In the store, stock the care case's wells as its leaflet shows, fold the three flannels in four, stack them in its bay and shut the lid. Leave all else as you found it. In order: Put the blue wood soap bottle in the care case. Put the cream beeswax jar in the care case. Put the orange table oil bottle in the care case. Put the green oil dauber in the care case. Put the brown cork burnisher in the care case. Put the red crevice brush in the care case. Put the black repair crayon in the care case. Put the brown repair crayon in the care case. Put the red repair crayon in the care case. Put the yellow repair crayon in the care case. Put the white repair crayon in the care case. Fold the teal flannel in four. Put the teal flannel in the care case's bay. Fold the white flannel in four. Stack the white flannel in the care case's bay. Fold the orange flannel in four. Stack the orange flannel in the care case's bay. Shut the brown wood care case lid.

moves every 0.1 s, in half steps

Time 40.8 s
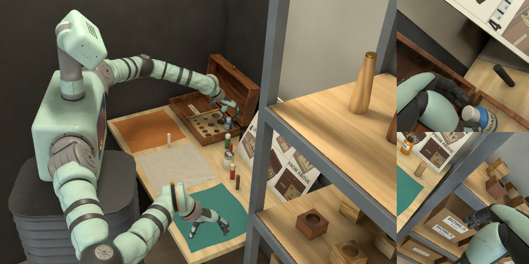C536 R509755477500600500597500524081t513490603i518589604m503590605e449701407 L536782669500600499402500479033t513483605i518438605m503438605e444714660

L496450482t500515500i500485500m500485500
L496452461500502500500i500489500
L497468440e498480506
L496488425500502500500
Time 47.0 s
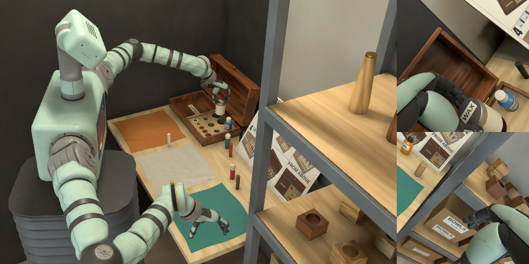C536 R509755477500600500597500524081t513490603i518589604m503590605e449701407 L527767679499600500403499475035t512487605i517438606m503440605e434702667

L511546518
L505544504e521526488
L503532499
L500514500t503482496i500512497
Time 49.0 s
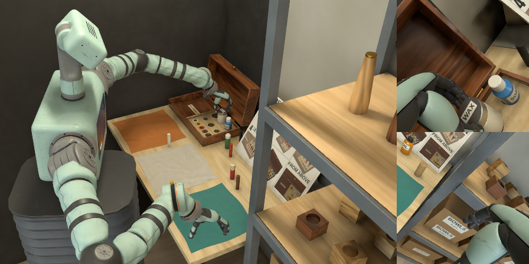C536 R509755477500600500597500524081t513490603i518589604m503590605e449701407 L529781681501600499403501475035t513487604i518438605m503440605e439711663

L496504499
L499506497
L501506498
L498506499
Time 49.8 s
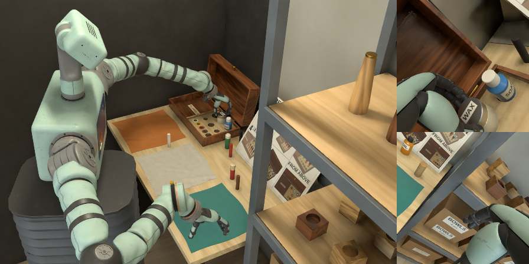C536 R509755477500600500597500524081t513490603i518589604m503590605e449701407 L529785681501600499403501475035t513487604i518438605m503440605e439713662

L499500497
L499500497t500482497
L498500499
L498502499
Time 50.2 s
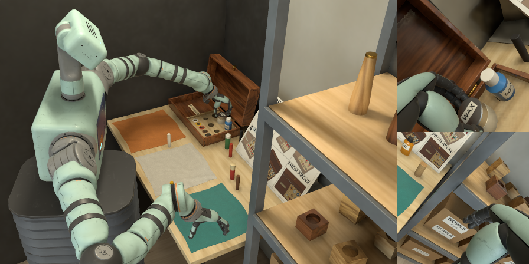C536 R509755477500600500597500524081t513490603i518589604m503590605e449701407 L529786681501600499403501475035t512487604i518438605m503440605e440714662

hold
L498500499
L499500497
L497500497
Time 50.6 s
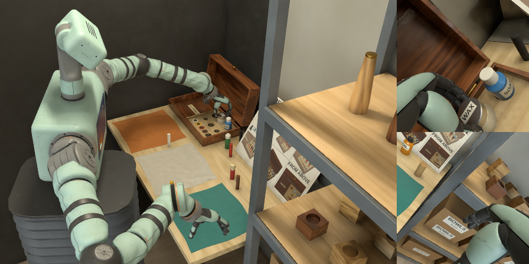C536 R509755477500600500597500524081t513490603i518589604m503590605e449701407 L529787681501600499403501475035t512487604i518438605m503440605e440715662

hold
hold
L498496499t503482497
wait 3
Lt502484497i499510498m500504499
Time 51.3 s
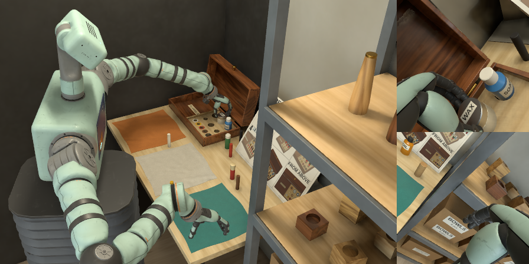C536 R509755477500600500597500524081t513490603i518589604m503590605e449701407 L529787681501600499403501475035t512487604i518438605m503440605e440714662

Lt501493499i500504499m500502499
Lt500501500i500499500m500499500
Lt500501500i500499500m500499500
Lt500502500i500498500m500498500
Lt500502500i500498500m500498500
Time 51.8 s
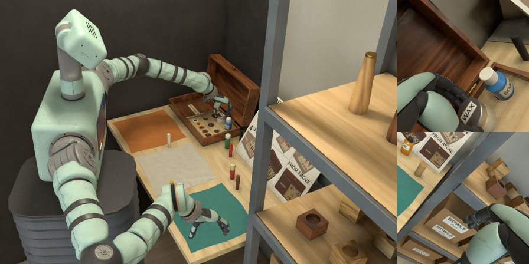C536 R509755477500600500597500524081t513490603i518589604m503590605e449701407 L529787681501600499403501475039t512489604i518436605m503439605e440714662

Lt500504500i500495500m500495500
Lt500506500i500492500m500490500
Lt500503500
hold
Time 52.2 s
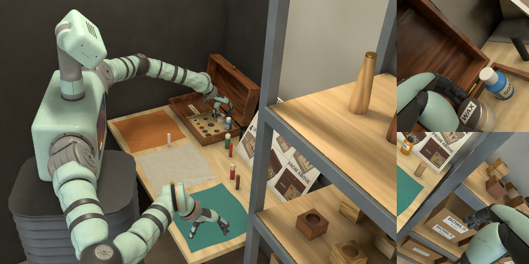C536 R509755477500600500597500524081t513490603i518589604m503590605e449701407 L529787681501600499403501475051t512494604i518429605m503430605e440714662

hold
Lt501500500
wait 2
L499480497t500495500i500504500m500504500
L499460497i500505500m500505500
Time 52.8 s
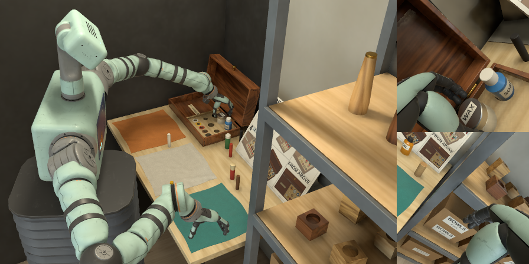C536 R509755477500600500597500524081t513490603i518589604m503590605e449701407 L529786681501600499403501475052t513493604i518428605m503429605e440714662

L496440494t500495500
L492432487t500498500i500501500m500501500
L481450462t500493500i500504500m500502500
L471474435t500499500i500501500m500501500
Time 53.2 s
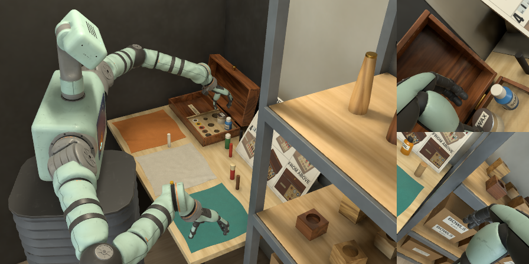C536 R509755477500600500597500524081t513490603i518589604m503590605e449701407 L527774677502600500403501474043t513488604i518433605m503432605e435705666

L476488422500502500500t500494500i500505500m500503500
L490496418500504500500t500501500i500501500m500501500
L509498417498504499500
L523498419498506499500i500499500
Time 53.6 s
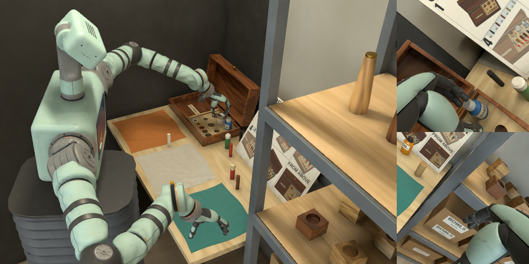C536 R509755477500600500597500524081t513490603i518589604m503590605e449701407 L525773660502600500403502476038t513486605i518436605m503435605e433705667

L529498421499508502500
L530498419499508502500
L530496419500506500500
L531496422500506500500
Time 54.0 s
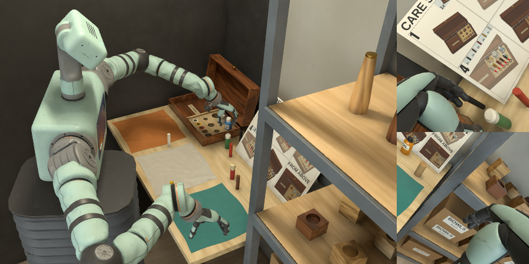C536 R509755477500600500597500524081t513490603i518589604m503590605e449701407 L532773642501600500402501482039t513487605i518435605m503434605e441710662

L531496422500508500500
L531496422500508500500
L531496422500508500500
L531496422500508500500
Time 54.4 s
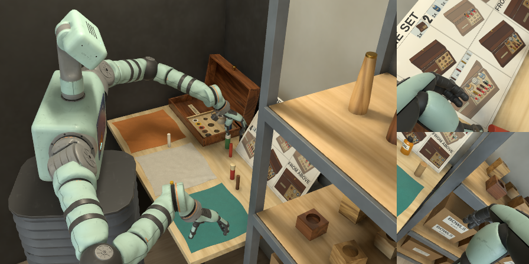C536 R509755477500600500597500524081t513490603i518589604m503590605e449701407 L540773625500600500401500487039t513487605i518435605m503434605e451716655

L528496423501506498500
L528498423501506498500
L531498422500506500500e548510453
L530496424500508500500
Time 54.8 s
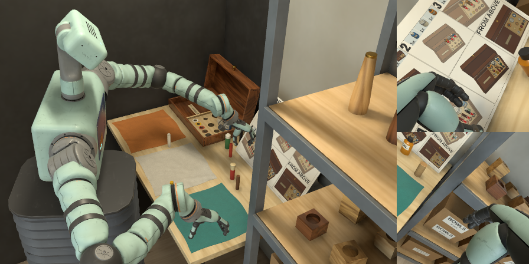C536 R509755477500600500597500524081t513490603i518589604m503590605e449701407 L547773608501600500400501492039t513487605i518435605m503434605e461719646

L531496422500508500500
L531496422500506500500
L528496423500506500500
L528498423498508499500
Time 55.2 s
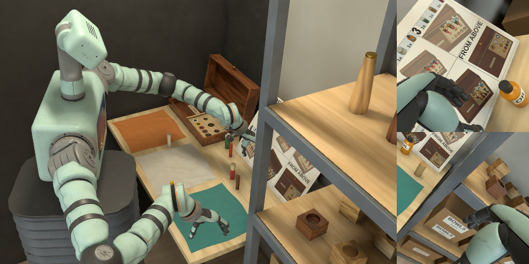C536 R509755477500600500597500524081t513490603i518589604m503590605e449701407 L554773590500600500400500498039t513487605i518435605m503434605e471721633

L527506427499508497500
L524518436501506498500
L515538463
L505552487
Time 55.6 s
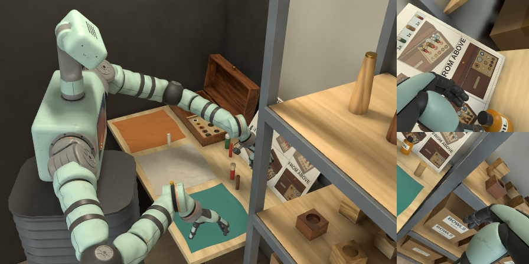C536 R509755476500600500597500524081t513490603i518589604m503590605e449701407 L560778577500600501400500502039t513487605i518435605m503434605e476724621

L498546499
L497532503
L497516503
hold
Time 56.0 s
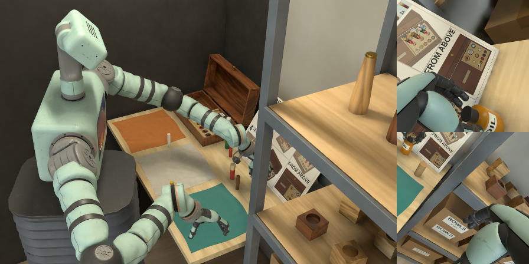C536 R509755476500600500597500524081t513490603i518589604m503590605e449701407 L560786577500600500400500502039t513487605i518435605m503434605e475727618

L497498501
hold
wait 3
L497496503
hold
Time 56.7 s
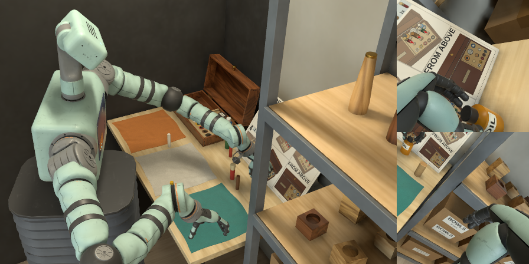C536 R509755476500600500597500524081t513490603i518589604m503590605e449701407 L560786577501600500400501502039t513487605i518435605m503434605e475727618

L497498503
hold
hold
hold
L499494502t500495500i500505500m500505500
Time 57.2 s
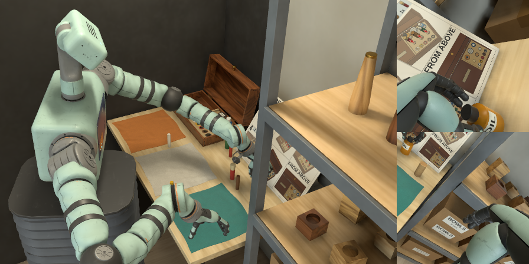C536 R509755476500600500597500524081t513490603i518589604m503590605e449701407 L560787577501600500400501502039t513487605i518435605m503434605e475727618

L499492502497500501500
L499492502t500495500i500505500m500505500
Lt500495500i500505500m500505500
Lt500496500i500505500m500505500
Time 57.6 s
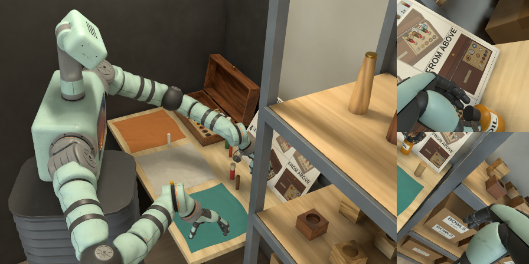C536 R509755476500600500597500524081t513490603i518589604m503590605e449701407 L560786577500600499400500502027t513481605i518441605m503441605e475727618

Lt500496500i500505500m500505500
Lt500495500i500506500m500505500
Lt500495500i500506500m500505500
Lt500495500i500506500m500505500
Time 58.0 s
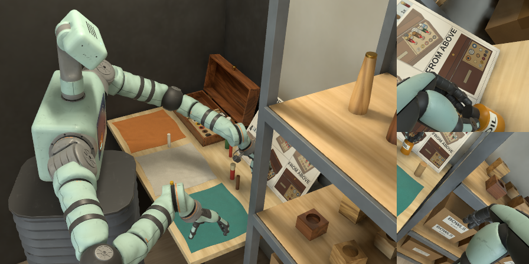C536 R509755476500600500597500524081t513490603i518589604m503590605e449701407 L560786577500600499400500502017t513477605i518447606m503447605e475727618

Lt500501500i500501500m500505500
Lm500505500
Lt500500499m500505500
Lm500505500
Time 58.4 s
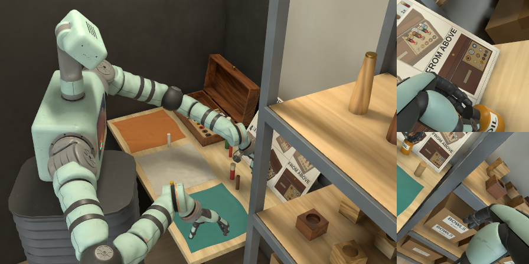C536 R509755476500600500597500524081t513490603i518589604m503590605e449701407 L560786577500600499400500502016t513479605i518448606m503452606e475727618

Lt500493499i499504499m500501499
Lt501487497i499508497m500501498
Lt501483496i499510497m501503498
L497494501t501487496i500508497
